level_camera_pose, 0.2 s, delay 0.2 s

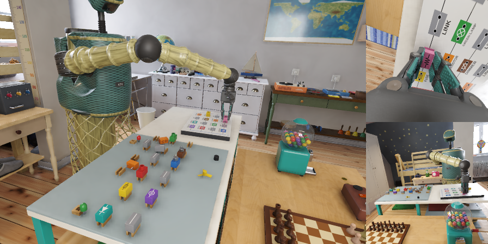R 270 382 1187, 1 100 1, -97 0 25, 22. Base. Camera 441, 2 34 94, 100 -5 0
R567595547501600501403500525022 B500500500

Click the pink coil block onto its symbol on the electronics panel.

R567603547501600501403501525000
